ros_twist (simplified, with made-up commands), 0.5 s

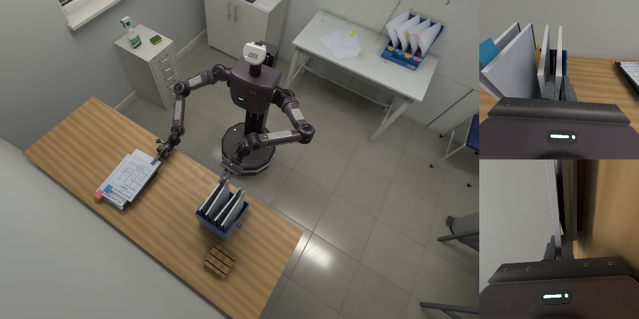R 744 -353 840, 99 -10 -5, -5 0 -100, 9. L 719 138 1045, 92 -11 -38, -13 -99 -2, 15. Base. Camera 1116 398 2256, -41 -18 -89, -46 89 3

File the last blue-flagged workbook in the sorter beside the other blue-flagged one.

right_twist: {linear: {x: 0.000, y: 0.000, z: 0.000}, angular: {x: 0.00, y: 0.00, z: 0.00}}
right_gripper: {position: 0.000}
left_twist: {linear: {x: -0.023, y: 0.011, z: 0.034}, angular: {x: 0.00, y: 0.00, z: 0.00}}
left_gripper: {position: 0.015}
cmd_vel: {linear: {x: 0.000, y: 0.000}, angular: {z: 0.000}}
